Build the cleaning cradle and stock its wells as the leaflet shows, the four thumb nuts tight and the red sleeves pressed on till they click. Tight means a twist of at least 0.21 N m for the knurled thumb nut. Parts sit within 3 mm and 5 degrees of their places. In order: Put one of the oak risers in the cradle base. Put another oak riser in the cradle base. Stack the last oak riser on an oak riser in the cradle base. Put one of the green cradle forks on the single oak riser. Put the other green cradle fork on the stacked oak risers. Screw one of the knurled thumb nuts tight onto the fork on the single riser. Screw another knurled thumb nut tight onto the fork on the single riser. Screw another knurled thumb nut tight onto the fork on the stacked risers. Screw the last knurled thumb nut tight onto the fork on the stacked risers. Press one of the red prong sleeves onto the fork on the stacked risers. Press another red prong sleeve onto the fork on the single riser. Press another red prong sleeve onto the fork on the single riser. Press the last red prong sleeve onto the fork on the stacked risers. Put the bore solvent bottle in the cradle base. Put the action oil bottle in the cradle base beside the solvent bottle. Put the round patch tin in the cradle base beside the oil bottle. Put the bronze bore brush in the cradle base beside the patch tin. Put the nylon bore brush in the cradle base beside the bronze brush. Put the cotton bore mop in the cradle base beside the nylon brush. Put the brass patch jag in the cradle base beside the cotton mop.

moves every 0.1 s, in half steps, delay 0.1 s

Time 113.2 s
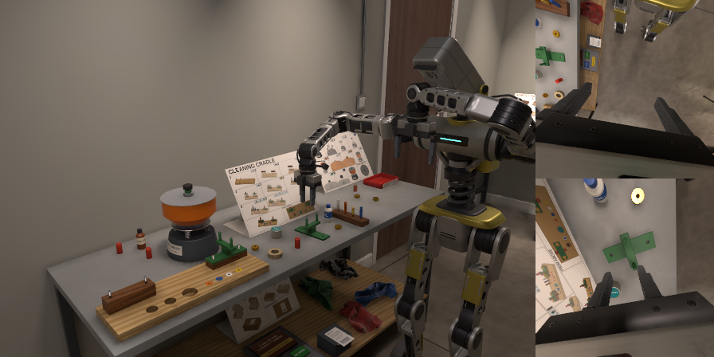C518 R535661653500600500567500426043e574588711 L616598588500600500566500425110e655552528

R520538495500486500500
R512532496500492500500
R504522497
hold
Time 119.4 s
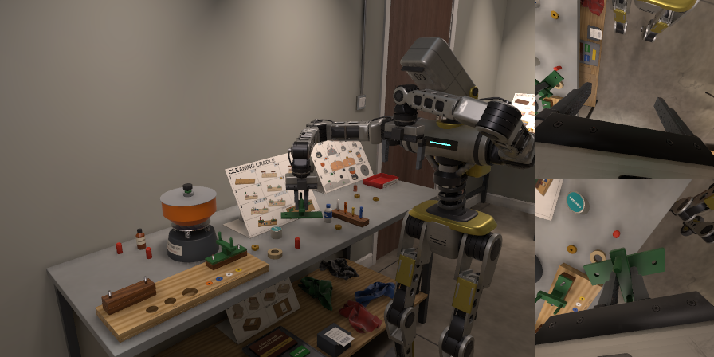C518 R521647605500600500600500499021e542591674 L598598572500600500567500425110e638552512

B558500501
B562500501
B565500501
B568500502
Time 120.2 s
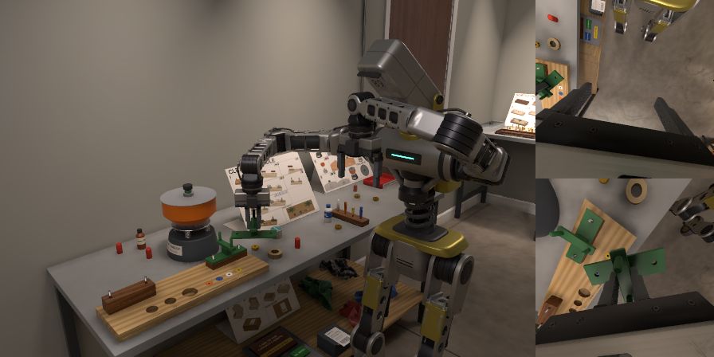C518 R480647567500600500600500500021e504591639 L558598535500600500567500426110e601552479

B569500502
B567500501
B564500501
B561501501
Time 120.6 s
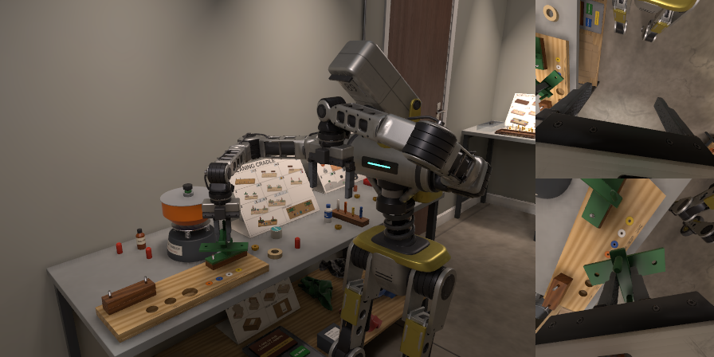C518 R456647544500600500600500500021e476591614 L533598512500600500568500426110e574553453

R500498502 B556501502
B551500501
B546500501
B540500501
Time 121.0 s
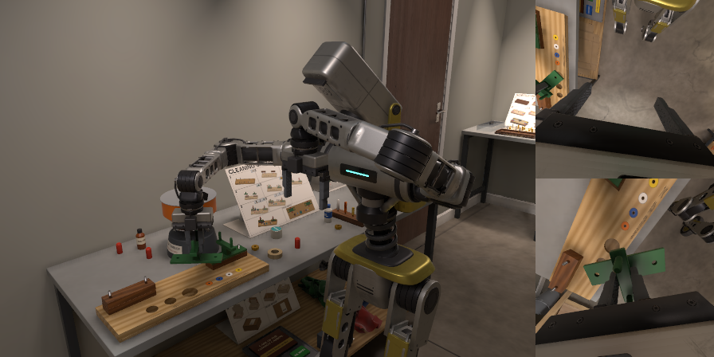C518 R440647530500600500600500501021e462591601 L518598498500600500568500426110e561553441

B533500501
B526500501
B519500500
B512500500
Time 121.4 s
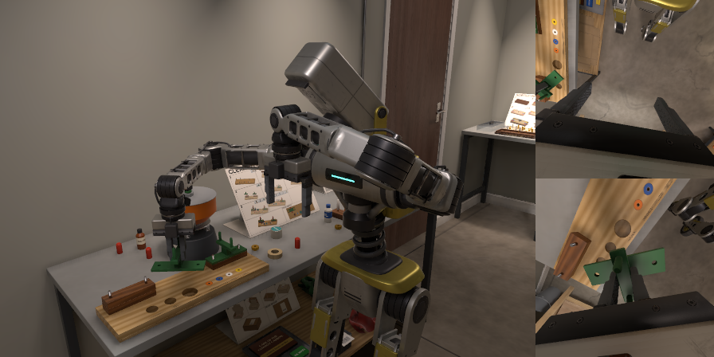C518 R430647520500600500600500501021e451591590 L508598489500600500568500427110e550553431

hold
hold
hold
R490500501500494500500
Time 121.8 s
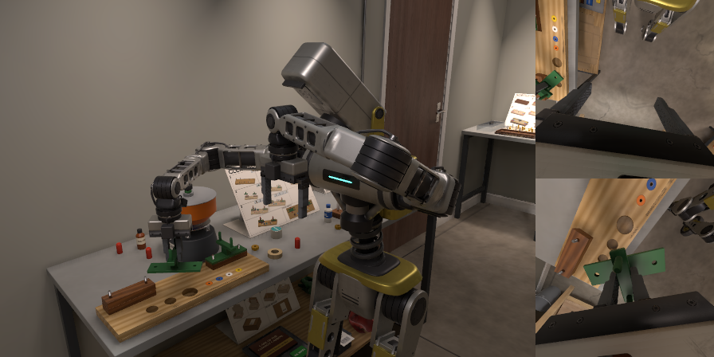C518 R429647519500600500600500501021e449591588 L507598488500600500568500427110e548553429

R476500501500486500500
R462500503500478500500
R452498505500472500500
R446498506500468500500
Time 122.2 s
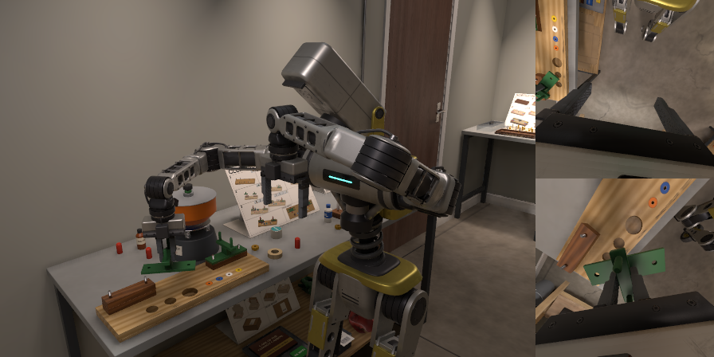C518 R423647520500600500599500513021e448591587 L507598487500600500568500427110e548553429

R442498506500466502500
R440498506498466502500
R442498506498466500500
R443500508500466500500
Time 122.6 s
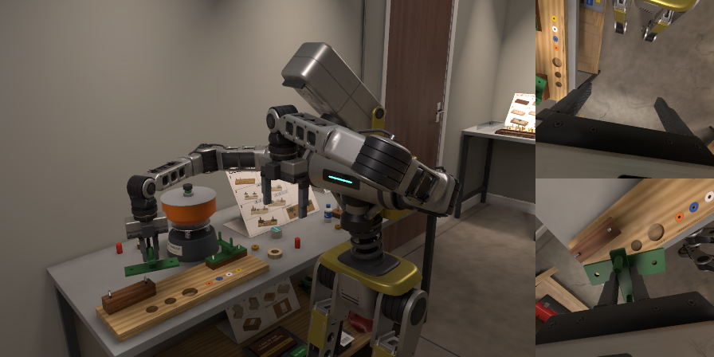C518 R410647521500600500592500538021e447591584 L507598487500600500568500427110e548552429

R444502506500466502500
R448506505500468502500
R456512506500474502500
R466524505500480500500
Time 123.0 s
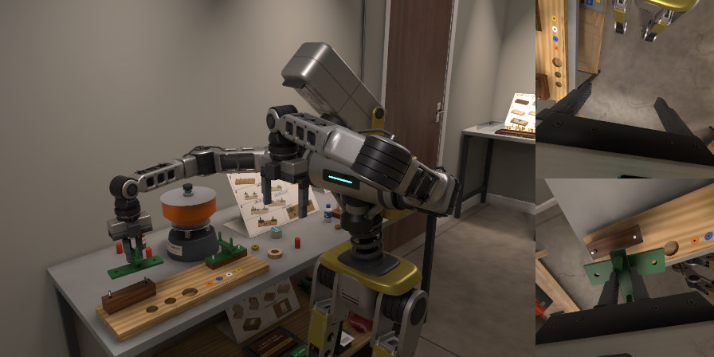C518 R399648522500600500580500559021e445592578 L507598487500600500568500427110e548552429

R476532503500486500500
R486528500500492502500
R494520501500496502500
R500510500
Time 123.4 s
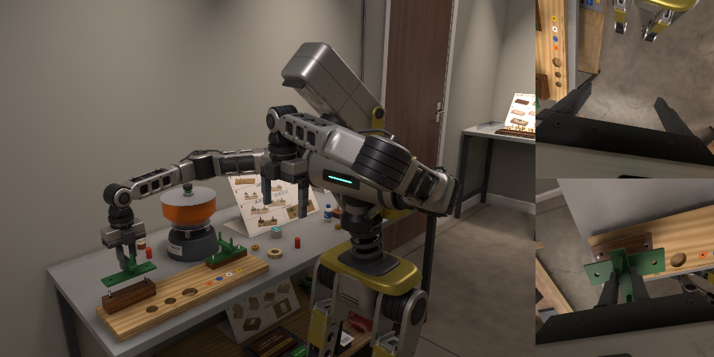C518 R394655522500600500574500567021e445594574 L507598487500600500568500427110e548552429

hold
hold
hold
R491510509
R482522517500500498500
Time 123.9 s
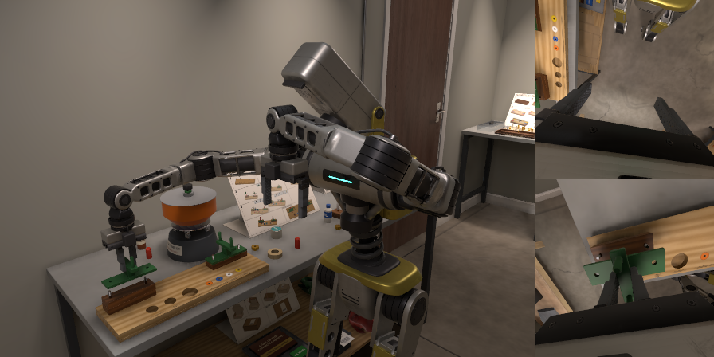C518 R394655522500600500574500567021e445594574 L507598487500600500568500427110e548553429

R480528517
R486526514
R493522509
R496518503
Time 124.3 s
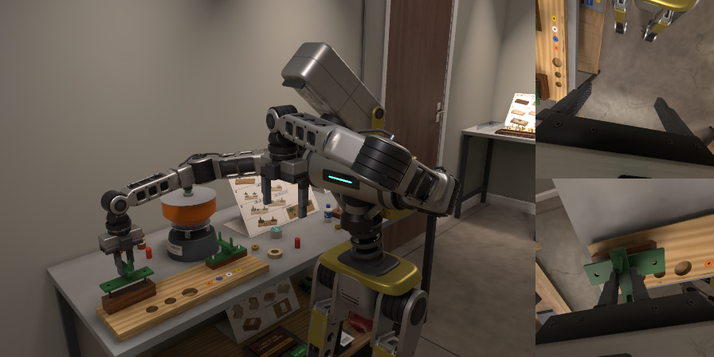C518 R390661526501600500574500567021e445596572 L507598487500600500568500427110e548553429

R498514500
R500510500
hold
hold
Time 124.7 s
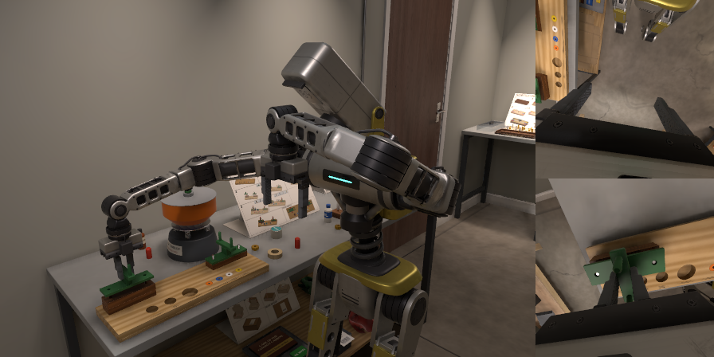C518 R390664526500600500574500567021e445598572 L507598487500600500568500427110e548553429

R500500500
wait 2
R500502502494500499500
R501504506488500500500
R501504506488500500500e505496523
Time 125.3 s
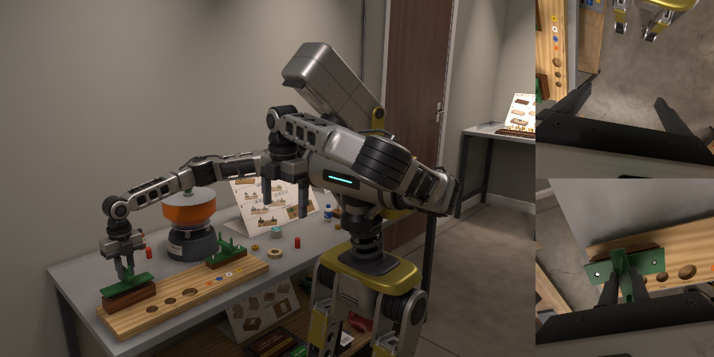C518 R390665526501600497574502567021e445598572 L507598487500600500568500427110e548553429

R499504504492500499500
R498506502
R498508502
R498508502502500500500
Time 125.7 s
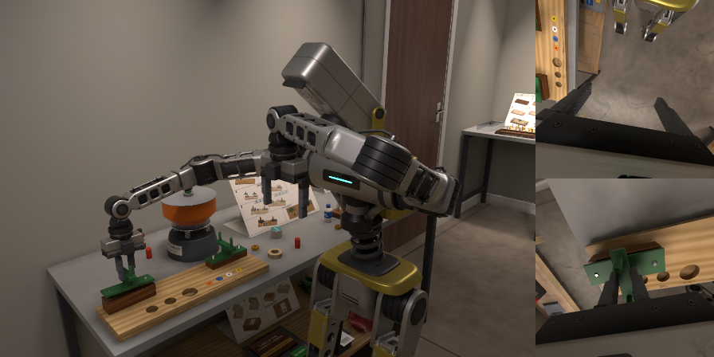C518 R390666527502600491574505567021e445598575 L507598487500600500568500427110e548553429

R498508500504500497500
R498508498510500499500
R498508498512500502500
R500506498511500505500
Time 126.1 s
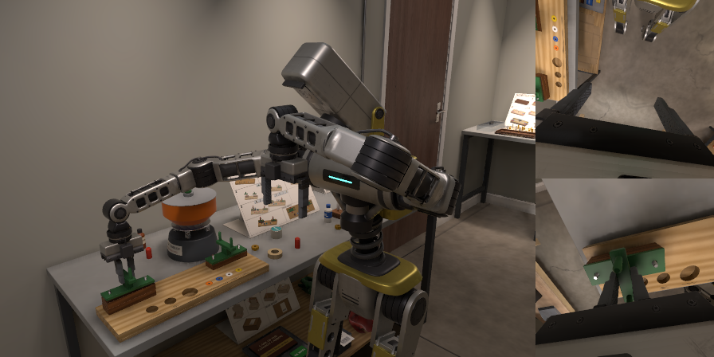C518 R390668526503600496574501567021e445599572 L507598487500600500568500427110e548553429

R500504500506500503500
R500504500
R500502500
hold
hold
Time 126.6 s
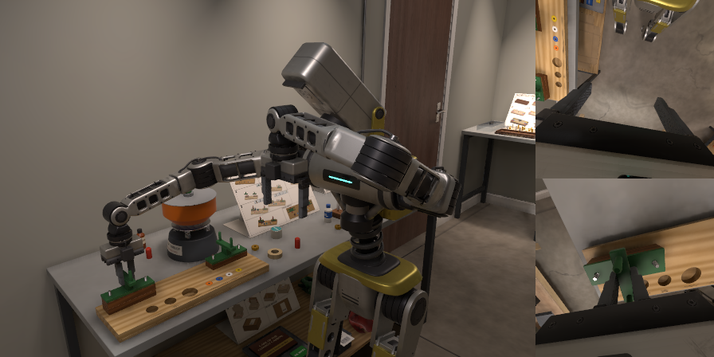C518 R390669526501600499574500567021e445599571 L507598487500600500568500427110e548553429

R500500500502500500512
hold
hold
hold
R502490498
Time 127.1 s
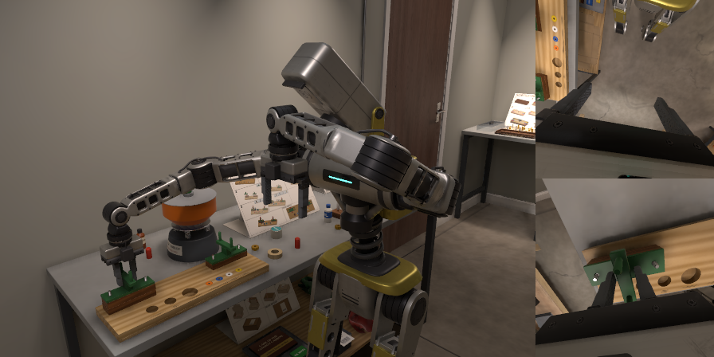C518 R390669526501600500575500567033e445599571 L507598487500600500568500427110e548553429

R500470500
R500446500
R500424500
R508416511
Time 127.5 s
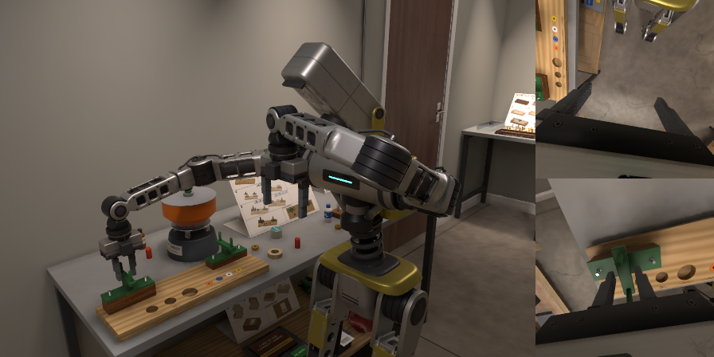C518 R390662526501600500574500567033e445597572 L507598487500600500568500427110e548553429

R518418528500502500500
R533430548500506500517e515470567
R548444566500508500500e528474587
R558456579500508500500e537482594
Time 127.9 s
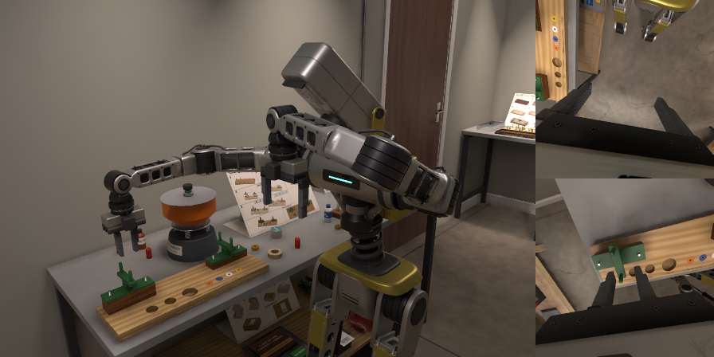C518 R394645532500600500576500565035e446590582 L507598487500600500568500427110e548552429

R560462582500508498500e545484593
R560466584500508498500
R560468584500510498500
R558468581500510498500
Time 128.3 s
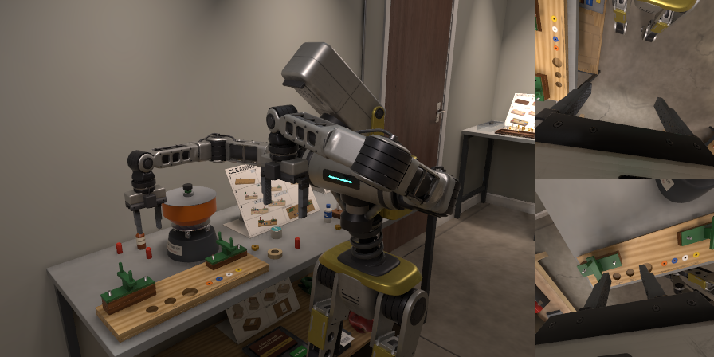C518 R406636550500600500580501560050e456586602 L507598487500600500568500427110e548552429

R555470573500508498500
R547476562500506498500
R537480551500504498500
R527486537502504498500
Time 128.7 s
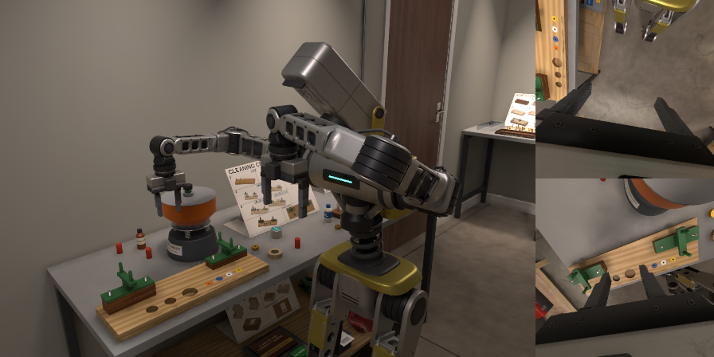C518 R419629567500600499584500555050e471584618 L507598487500600500568500427110e548552429

R518490526
R508494515
R503498506500500500500
hold
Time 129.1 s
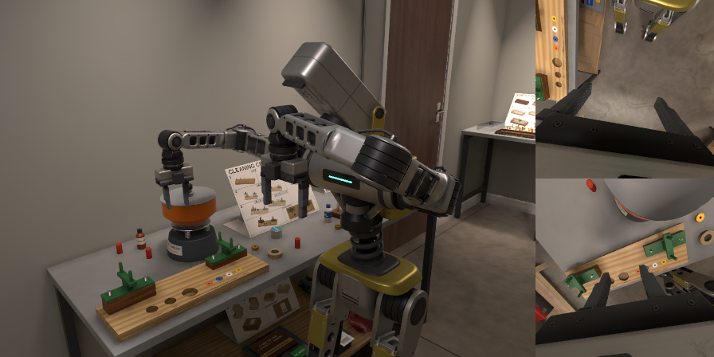C518 R422627572500600500584500554050e474584620 L507598487500600500568500427110e548552429

hold
hold
B498500500
B492500500
B485500500
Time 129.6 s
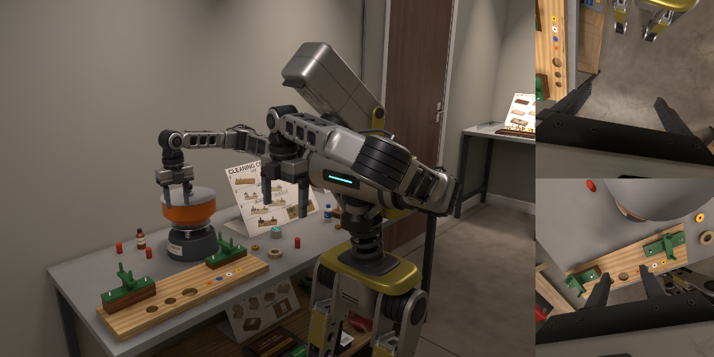C518 R422627572500600500584500554050e474584621 L507598488500600500568500427110e548552429

B479500499
B474500499
B468500500
B463500500
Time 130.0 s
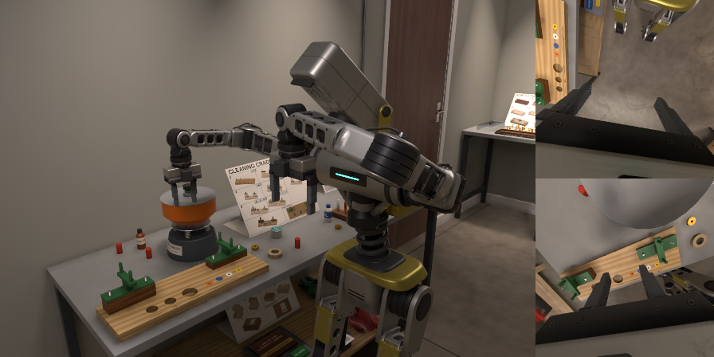C518 R429627578501600500585500553050e481584627 L513598493500600500568500427110e554552435

B458500499
B453500499
B448500499
B444500499
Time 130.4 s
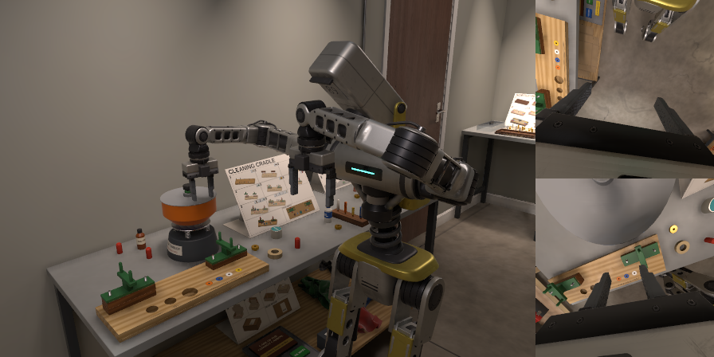C518 R442627591501600500585499553050e494584639 L527598506500600500568500426110e568552447

B441500499
B438500499
B435500498
B432500498
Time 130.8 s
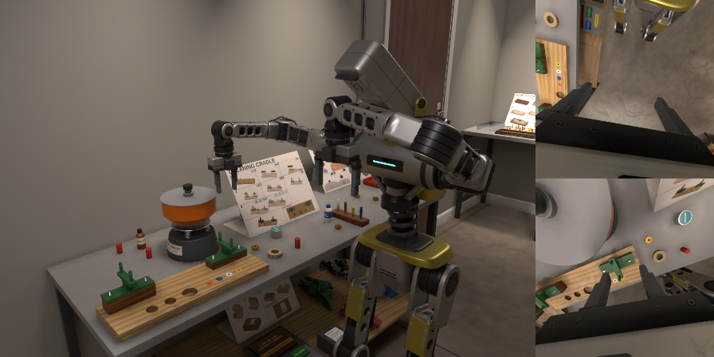C518 R461627609500600500585500553050e514584657 L546598523500600500567500426110e586552464

B430500499
B428500499
B428500498
B427501498
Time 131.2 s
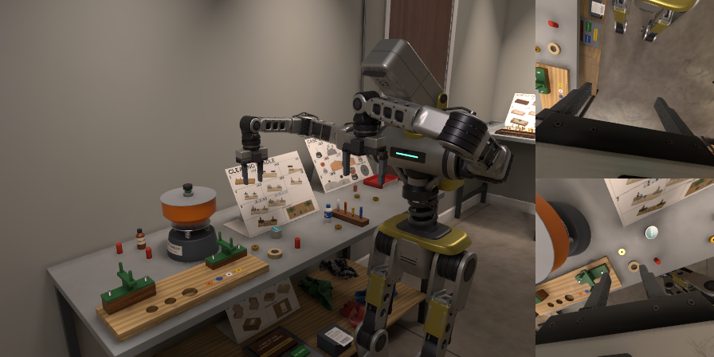C518 R487627633500600500585500553050e543584683 L571598547500600500567500426110e614552490

B427501499
B427500499
B429500499
B430500499
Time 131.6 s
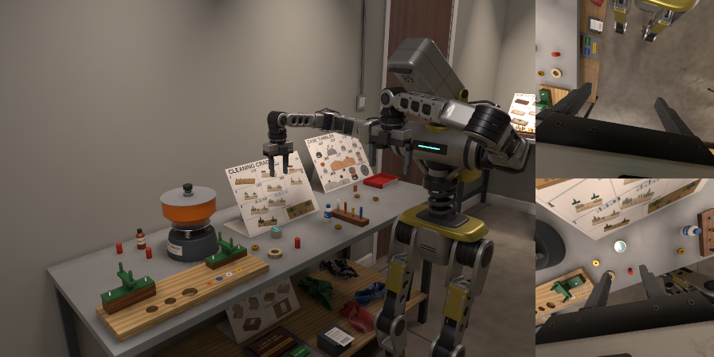C518 R509627652500600500585500552050e561584700 L592598566500600500567500426110e632552507

B432500498
B434500498
B437500499
B441500499
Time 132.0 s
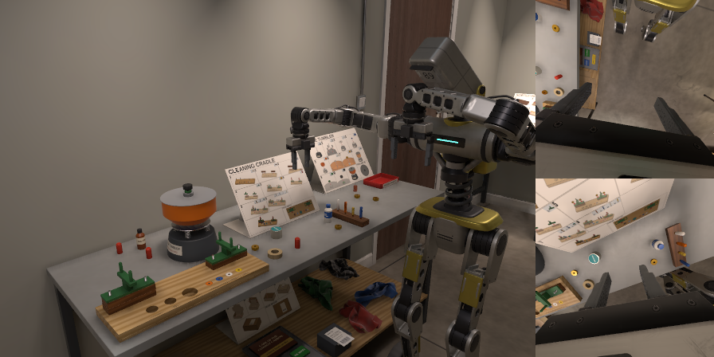C518 R531627673500600500585500552050e584584720 L615598586500600500566500425110e654552527

B445500499
B448500499
B452500499
B458500499
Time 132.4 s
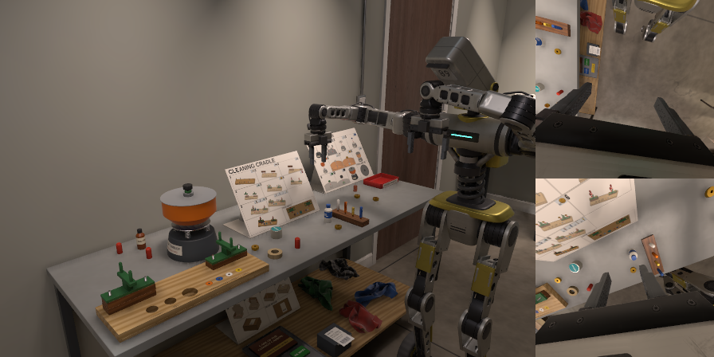C518 R550627690500600500586500552050e603584737 L633598603500600500566500425110e672552543

B463500499
B468500500
B473500500
B479500499
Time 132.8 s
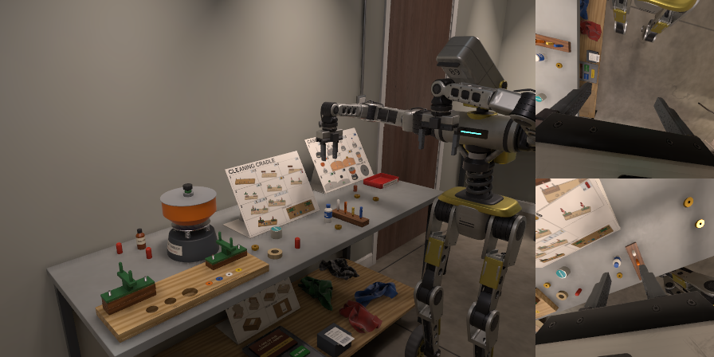C518 R563627701500600500586500551050e616584748 L646598614500600500566500425110e685552554

B485500499
B491500500
hold
hold
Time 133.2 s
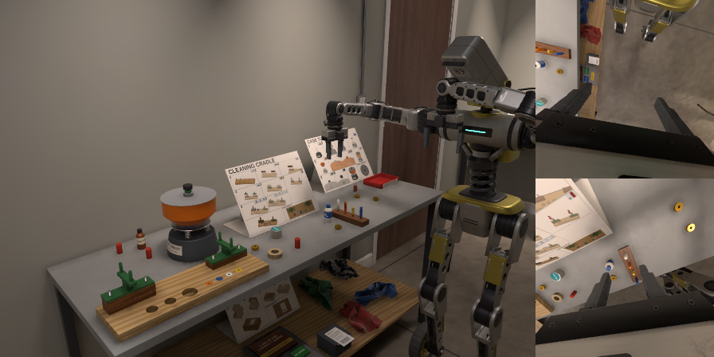C518 R568627706500600500586500551050e621584753 L651598619500600500566500425110e690552559

R500502502
R510512513500502500500
R522526525
R534544542500504500500
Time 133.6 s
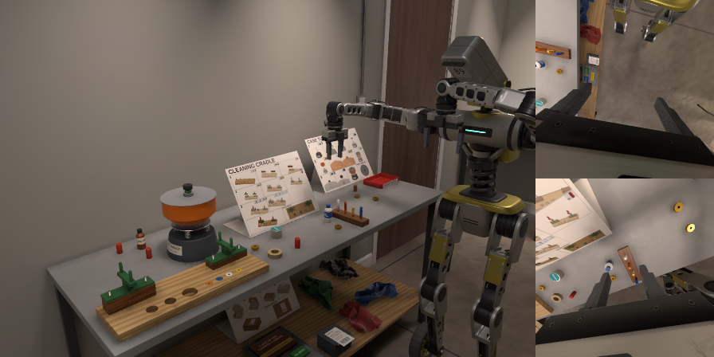C518 R569628707500600500586500551050e623584754 L651598619500600500566500425110e690552559

R542558555500506500500
R549564562500506500500
R552566565500506500500e572492526
R552568565500508500500e572498522
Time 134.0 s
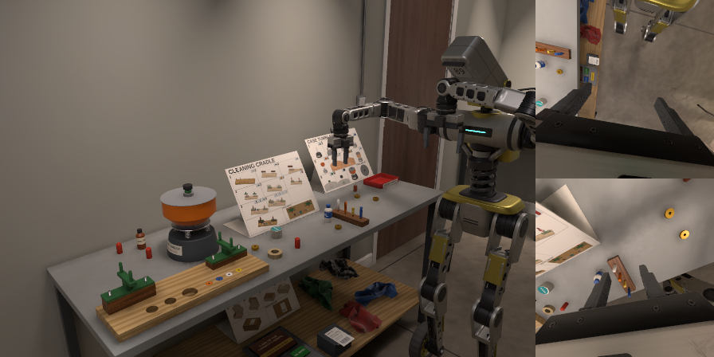C518 R577640718500600500588500548050e636582760 L651598619500600500566500425110e690552559

R551568563500508500500
R549566564500506500500
R552566565500506500500
R552568565500508500500e553502507
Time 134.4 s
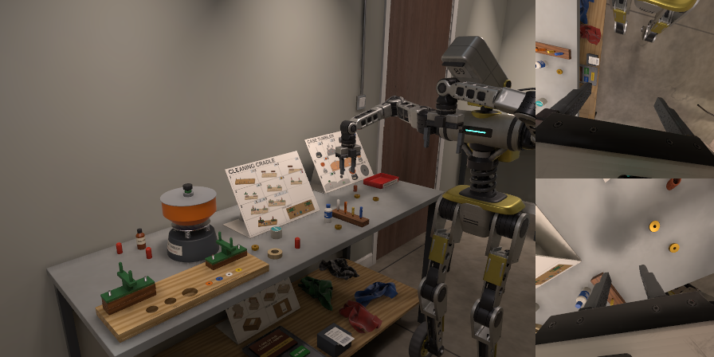C518 R590657734500600500591500542050e653580765 L651598619500600500566500425110e690553559

R549566564500508500500e549506505
R545562558500506500500e539508503
R539558551500506500500
R532552538
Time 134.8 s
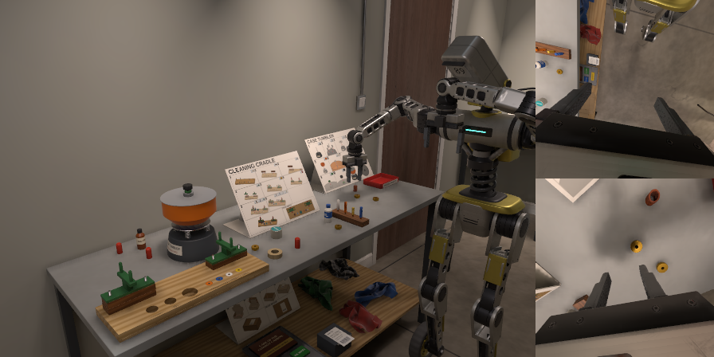C518 R599670746500600500592500538050e660581765 L651598619500600500566500425110e690552559

R522544525502502500500
R510532515
R503522506
R500512502
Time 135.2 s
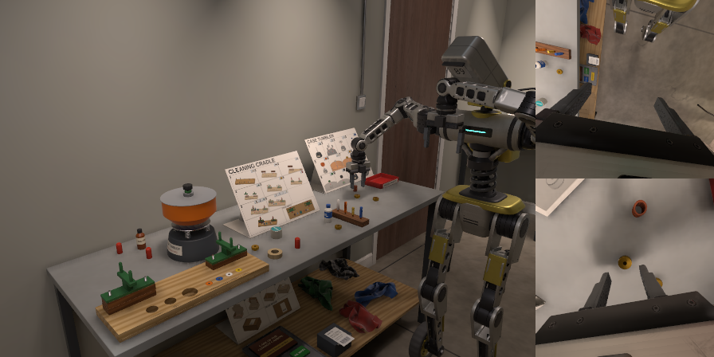C518 R604679752501600500593499536050e662583766 L651598619500600500566500425110e690552559

hold
hold
hold
R498518500
R498538500e488520502
